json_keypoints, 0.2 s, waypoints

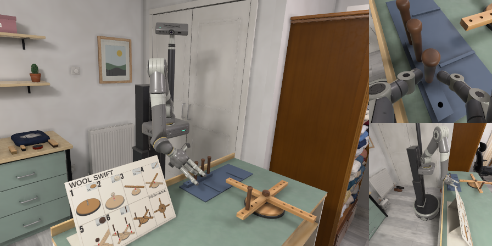R 407 -51 89, 32 66 -67, 90 -44 0, 24, tips 0 -26 175, 30 119 162, 0 22 177, -30 124 158. Base. Camera 1265 -997 710, -69 68 -25, 70 72 4
{"arm": {"points": [368.4, -130.9, 169.7, 387.1, -41.5, 88.8, 427.1, -60.8, 88.8], "thumb": [0.0, -25.9, 175.2], "index": [30.3, 118.8, 162.2], "middle": [0.0, 21.8, 176.9], "ring": [-30.3, 123.6, 158.0]}, "base": [0.0, 0.0, 0.000]}

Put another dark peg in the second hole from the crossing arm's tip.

{"arm": {"points": [370.2, -125.5, 165.2, 386.5, -35.0, 84.1, 431.8, -57.0, 84.3], "thumb": [0.0, -28.0, 176.1], "index": [30.3, 123.1, 158.5], "middle": [0.0, 25.8, 177.8], "ring": [-30.3, 125.0, 157.0]}}
